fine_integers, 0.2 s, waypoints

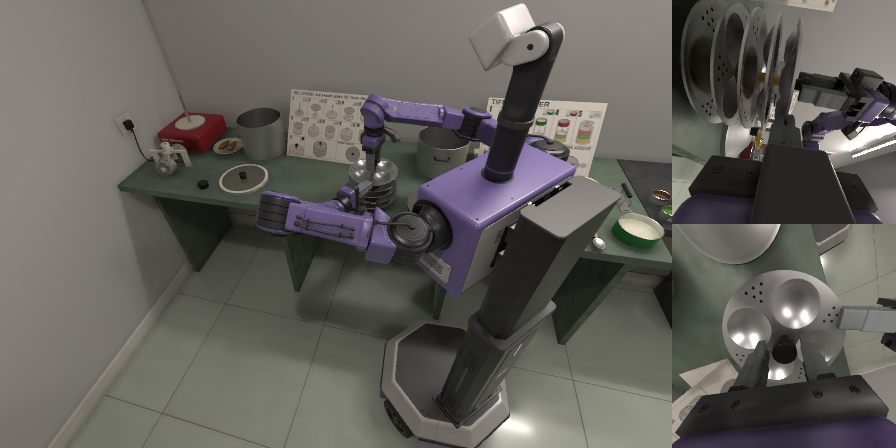R 537 -29 173, 0 0 -100, -47 88 0, 44. L 478 43 141, 26 -96 0, 0 0 100, 3. Base. Camera -289 617 871, 63 -36 -69, -54 -84 -6
53701,-2874,17257,7650,-30455,-42,4434,47845,4344,14068,15646,2112,2097,272,0,0,0

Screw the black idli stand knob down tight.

53708,-2860,17341,9448,-30012,49,4434,47833,4349,14096,15618,2099,2108,0,-1,0,0
